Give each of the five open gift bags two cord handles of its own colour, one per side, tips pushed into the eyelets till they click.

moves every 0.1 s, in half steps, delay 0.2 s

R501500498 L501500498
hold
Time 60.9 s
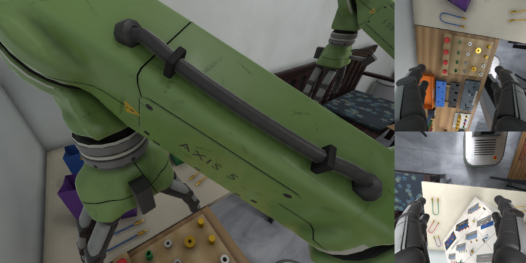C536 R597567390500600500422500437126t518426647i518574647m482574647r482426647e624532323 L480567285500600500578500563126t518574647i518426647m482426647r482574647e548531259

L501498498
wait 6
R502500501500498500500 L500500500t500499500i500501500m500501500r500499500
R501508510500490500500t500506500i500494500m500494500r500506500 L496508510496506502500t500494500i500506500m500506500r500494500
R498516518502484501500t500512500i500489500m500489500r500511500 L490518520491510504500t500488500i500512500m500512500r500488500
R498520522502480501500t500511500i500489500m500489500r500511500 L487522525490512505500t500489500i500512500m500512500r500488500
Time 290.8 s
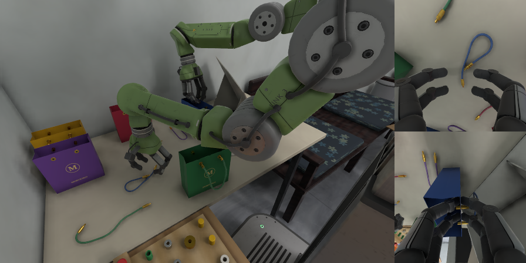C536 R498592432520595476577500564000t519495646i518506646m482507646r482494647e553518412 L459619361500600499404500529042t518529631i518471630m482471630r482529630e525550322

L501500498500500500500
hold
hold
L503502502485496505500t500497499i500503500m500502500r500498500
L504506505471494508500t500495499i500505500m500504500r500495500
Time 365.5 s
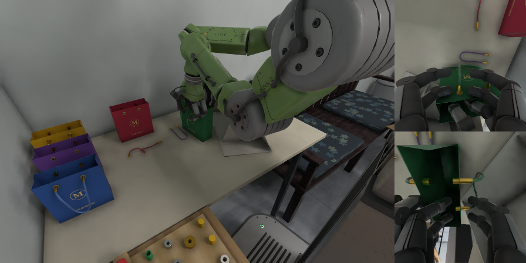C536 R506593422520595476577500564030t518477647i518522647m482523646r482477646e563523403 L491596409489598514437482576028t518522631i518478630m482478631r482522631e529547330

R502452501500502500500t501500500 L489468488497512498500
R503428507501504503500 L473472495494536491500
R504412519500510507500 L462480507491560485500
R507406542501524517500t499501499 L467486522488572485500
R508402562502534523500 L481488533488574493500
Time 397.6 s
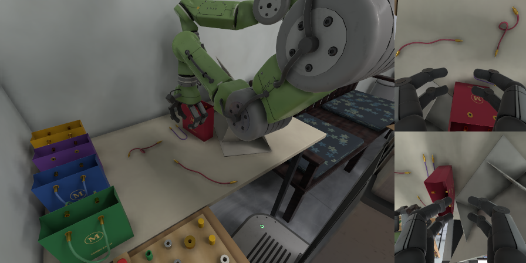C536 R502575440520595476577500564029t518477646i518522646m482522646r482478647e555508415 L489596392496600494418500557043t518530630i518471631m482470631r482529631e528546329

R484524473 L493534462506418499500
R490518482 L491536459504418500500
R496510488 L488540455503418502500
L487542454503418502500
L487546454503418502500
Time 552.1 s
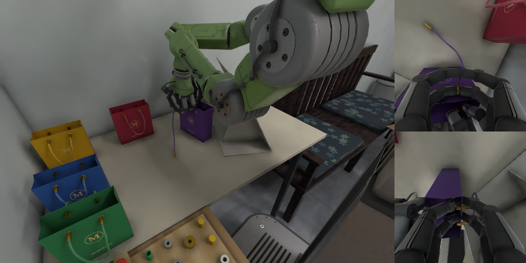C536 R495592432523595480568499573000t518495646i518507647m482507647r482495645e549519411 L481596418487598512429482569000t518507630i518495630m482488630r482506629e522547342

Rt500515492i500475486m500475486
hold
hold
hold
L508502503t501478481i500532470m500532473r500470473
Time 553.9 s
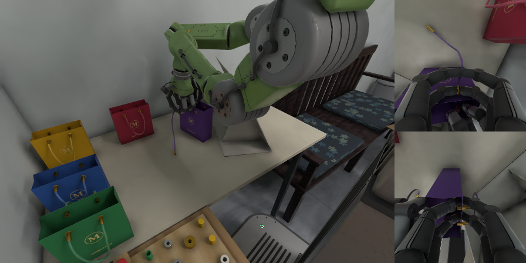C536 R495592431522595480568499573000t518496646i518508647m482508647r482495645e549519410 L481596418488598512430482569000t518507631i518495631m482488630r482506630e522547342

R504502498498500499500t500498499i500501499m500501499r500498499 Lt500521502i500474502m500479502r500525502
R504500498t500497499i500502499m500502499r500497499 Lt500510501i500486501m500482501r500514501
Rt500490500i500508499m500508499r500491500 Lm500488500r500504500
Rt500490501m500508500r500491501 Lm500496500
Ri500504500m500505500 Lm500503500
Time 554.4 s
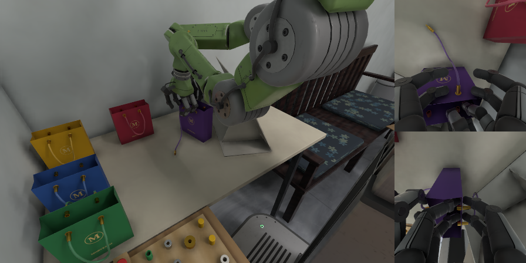C536 R495593431523595479568499573002t518493646i518511647m482511647r482493645e549519411 L481596418488598512430483569043t518530631i518471630m482470630r482530630e522547342

L501498498m500505500
Rr500498501 Lm500505500
hold
hold
hold
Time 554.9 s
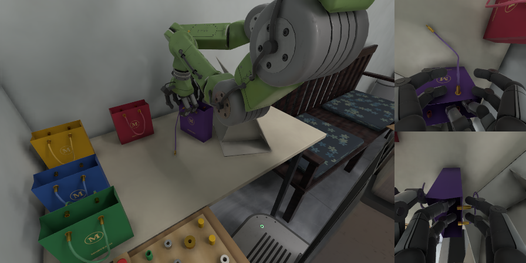C536 R495593431523595479568500573018t518483647i518517646m482517646r482484646e549519411 L481596418488598512429483569043t518530631i518470630m482469630r482530630e522547342

hold
hold
R503490499 L502490494500502500500
R503474499 L498472485500504500500
R515466488 L493466474500524500500
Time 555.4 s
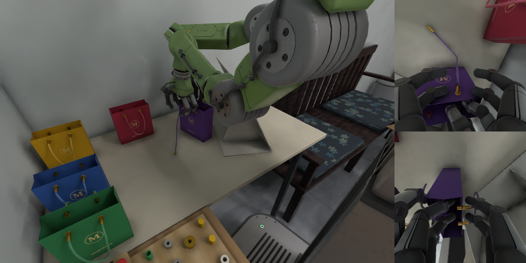C536 R495593431523595479568500573018t518483647i518517646m482517646r482483647e549519411 L481596418488598512429483569043t518530631i518470630m482470630r482530630e522547342

R538468467 L489474462500554500500
R553486453497500501500 L488490455499576502500
R553508453 L493502458499584502500
R540524466 L496508465497586501500
R520530484 L499512468496584500500
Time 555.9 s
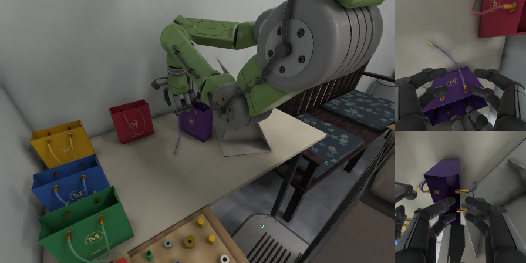C536 R501586426522595479569500573018t518483647i518517646m482517646r482483647e557522406 L478591410492598516457483589043t518530631i518470630m482470630r482530630e523547336

R504524498 L502516471496584500500
R500512500 L505516473494586501500
L505522473493586503500
L505532473492584505500
L501542477493584507500
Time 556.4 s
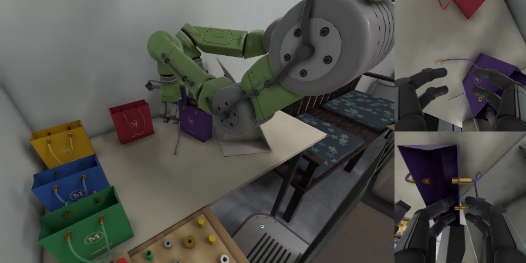C536 R505592421522595478569501573018t518483647i518517646m482517646r482483647e562527403 L478594402504599514533486593043t518530631i518470630m482470630r482530630e522546333

L496556481492584509500
L491568485494582510500
L488580485495582511500
L490576486498566511500
L495560492500540507500
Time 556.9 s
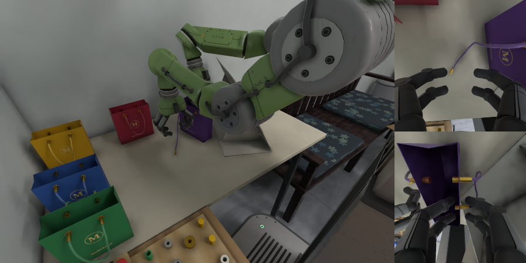C536 R506592421522595478568501573018t518483647i518517646m482517646r482483647e562527403 L477607396505600503590495543043t518530631i518470630m482470630r482530630e522546333

L500536496500516504500
L502514497501504503500
hold
hold
L502498501500500500500
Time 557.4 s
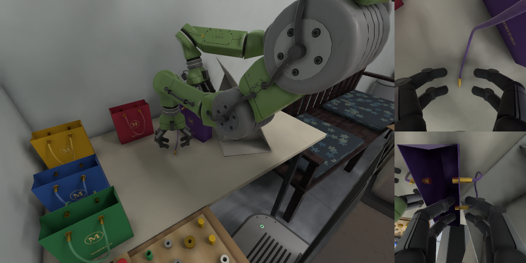C536 R506592421522595478568501573018t518483647i518517646m482517646r482483647e562527403 L476621394500600500599500511043t518530631i518470630m482470630r482530630e522548333

hold
hold
L501498498
hold
hold
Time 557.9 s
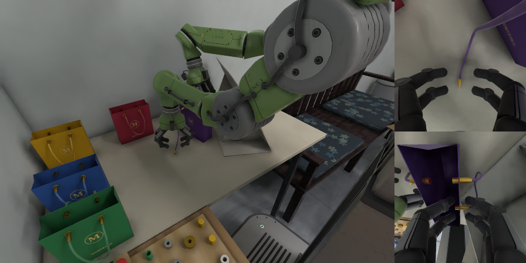C536 R506592421522595478569501573018t518483647i518517646m482517646r482483647e562527403 L476621394500600500599500511043t518530631i518470630m482470630r482530630e522548333

Rt500503500i500498500m500498500r500503500 L503502499500502500500t500496499i500503500m500502500r500497500
Rt500505500i500496500m500496500r500505500 L504508498500504500500t500494499i500505500m500505500r500495500
Rt500505500i500496500m500496500r500505500 L502516497500506500500r500495500
Rt500505500i500496500m500496500r500506500 L502520497500506500500t500497500i500505500m500505500r500495500
Rt500505500i500496500m500496500r500506500 L501518498i500505500m500505500r500495500
Rt500505500i500496500m500496500r500506500 L501516498500502500500t500498500i500505500m500505500r500495500
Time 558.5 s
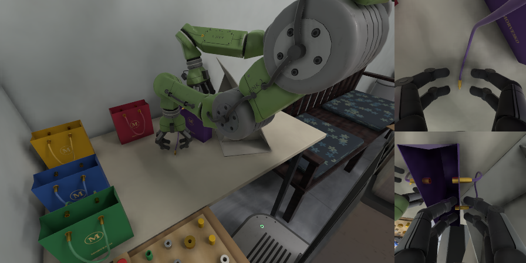C536 R506592421522595478568501573009t518488647i518514646m482514646r482487647e562527403 L476624394500600500600500508034t518524630i518475630m482475630r482525630e522548333

Rt500505500i500496500m500496500r500506500 L501514498t500498500i500505500m500504500r500495500
Rt500504500i500495500m500496500 L503512499t500497500i500505500m500505500r500495500
Rt500501499i500500501m500495500r500501499 L503510499t500497500i500505500m500504500r500495500
Rt500506497i500492497m500492497r500509496 L503508499t500496500i500505500m500504500r500495500
R503500499t500512494i500484492m500485492r500518491 Lt500496500i500505500m500504500r500495500
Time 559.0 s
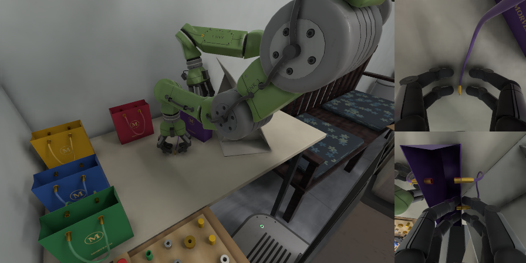C536 R505592421522595478568501573000t518494647i518509647m482510647r482494648e562527403 L476628393500600500600500506023t518521630i518482630m482482630r482518630e522549333

R503502499t500516492i500477487m500479488r500525486 Lt500496500i500504500m500504500r500496500
Rt500515492r500523487 Lt500496501i500504501m500504501r500496501
Lt500496501i500504501m500504501r500496501
Lt500496500i500504500m500504500r500496500
L502504497t500496500i500505500m500505500r500495500
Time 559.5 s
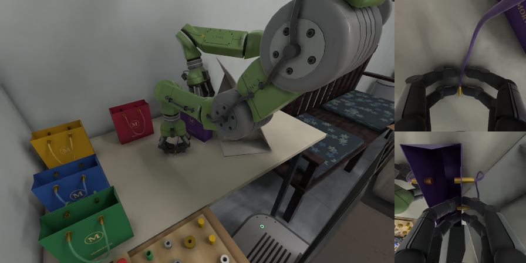C536 R506592421522595478569501573000t518496646i518508646m482508646r482495646e562527403 L476628394500600500600500506010t518515630i518488630m482487630r482511630e522549333

Lt500496500i500505500m500501500r500500501
Lt500496500i500505500r500501500
Lt500496500i500505500m500499500
Lt500495500i500505500
Lt500498500i500503500
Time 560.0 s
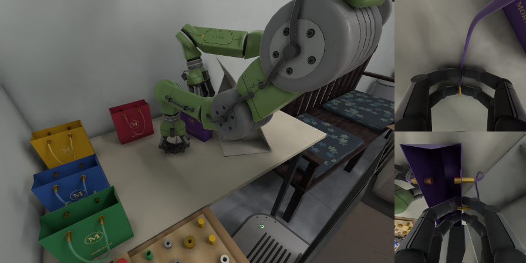C536 R506592421522595478569501573000t518496646i518508646m482508646r482495646e562527403 L476628394500600500600500506000t518510631i518494631m482489631r482510631e521549334

R500500500 Lt500496497i500507496m500507497r500494497
Li500508495m500508496r500493496
L502502497i500506496m500506497r500494497
L504488498r500495498
L504472498498494499500m500505498
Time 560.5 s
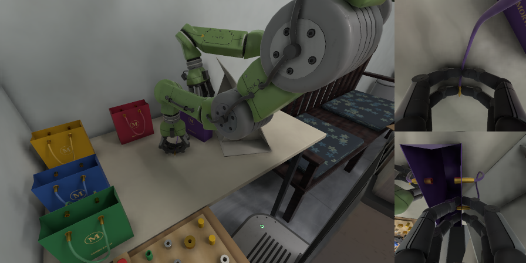C536 R506592421522595478569501573000t518496646i518508646m482508646r482495646e562527403 L476628394500600501600500506000t518509631i518495631m482490630r482509630e522549333

L504456500501468498500i500507496r500494497
L508448503500440496500t500495497m500506497
L510452504500422496500i500508495m500507496r500493496
L511460505503416495500t500494497i500509495m500508496r500492496
L512466503503412495500t500494496i500510494m500509495r500491495
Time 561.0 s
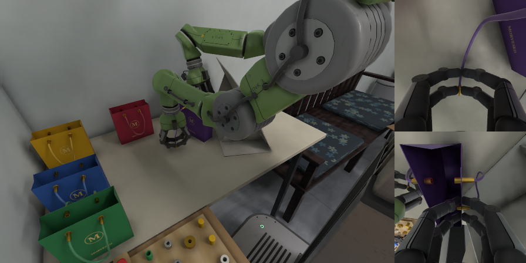C536 R505592421522595478568501573000t518496646i518508646m482508646r482495646e562527403 L477619394502600501593498536000t518509631i518495631m482490630r482509630e522548332

L511466505503412495500t500493496i500511494m500510495r500490495
L511466505505412496500t500492495i500512493m500511494r500489494
L513466506507412497500i500512492
L514466504507412497500t500491494i500513491m500512492r500488492
L514466504507412500500i500514491m500513492r500487492
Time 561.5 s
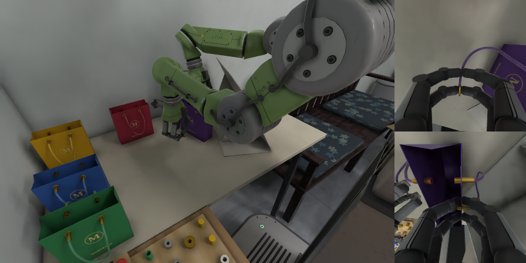C536 R505592421522595478569501573000t518496646i518508646m482508646r482495646e562527403 L479610395503600508538492592000t518509631i518495631m482491630r482509630e524548330

L513466506507412500500t500490494i500515490m500514492r500486492
L513466506506412502500t500490493m500515491r500485491
L517466511506412502500t500489493i500516489r500485490
L524468515505416503500i500517488m500516489r500484489
L525476521503440502500t500488492i500518488m500517489r500483489
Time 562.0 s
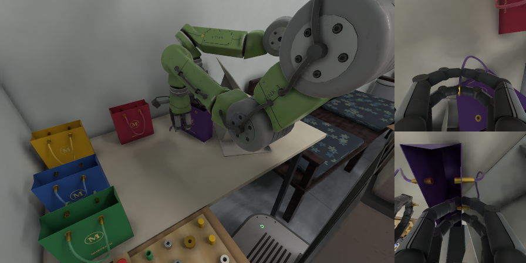C536 R505592421522595478569501573000t518496646i518508646m482508646r482495646e562527403 L482600397493599513459485590000t518508631i518495631m482491630r482508630e529549325

L526486523502466501500i500519486m500518488r500482488
L516494515t500487491m500519488
L507500504500496500500i500520485m500519487r500481487
Lt500486490m500520486r500480486
Li500521484m500521486
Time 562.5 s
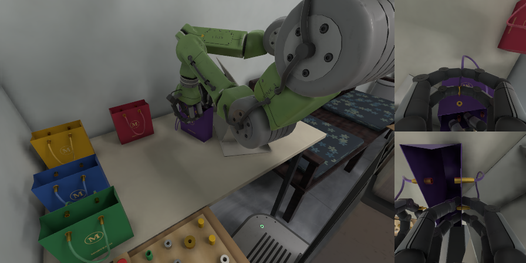C536 R505592421522595478569501573000t518496646i518508646m482508646r482495646e562527403 L487596402487599511428483568000t519508631i518495631m482491630r482508630e530549327

Lt500485489i500522483m500521485r500479485
Lm500522484r500478484
L503498499i500523482m500523484
Lt500484488i500524481m500523483r500477483
Li500524480m500524482r500476482
Rt500513493m500479488 Lt500483487i500526479
Li500526478m500525481r500475481
Lt500482486i500527477m500526480r500474480
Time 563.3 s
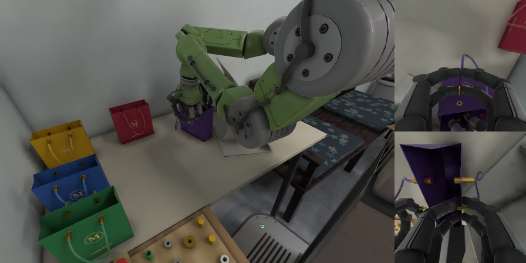C536 R505592421522595478569501573000t518496646i518508646m482508646r482495646e562527403 L487596402487599512428483568000t519508631i518495631m482491630r482508630e530549327

Lm500526479r500474479
Lt499481485i500528476m500527479r500473479
Li500528475m500527478r500473478
hold
hold
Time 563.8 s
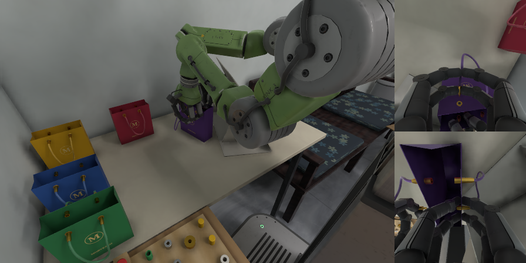C536 R505592421522595478569501573000t518496646i518508646m482508646r482495646e562527403 L487596402487599512428483568000t519508631i518495631m482491630r482508630e530549327

Lm500528478
hold
hold
hold
Lr500472477
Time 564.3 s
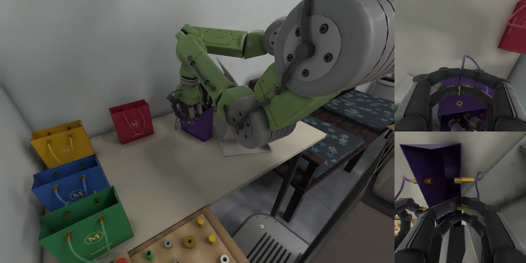C536 R505592421522595478569501573000t518496646i518508646m482508646r482495646e562527403 L487596402487599512428483568000t518508631i518495631m482491630r482508630e530549327

Lt501479483i500530472m500529475r500471475
L505498503t501477480i500533468m500532471r500468471
L509498508500502500500i500533467m500532470r500468470
L513498513
L516498515t500477480m500533470
L516498515
L515498514
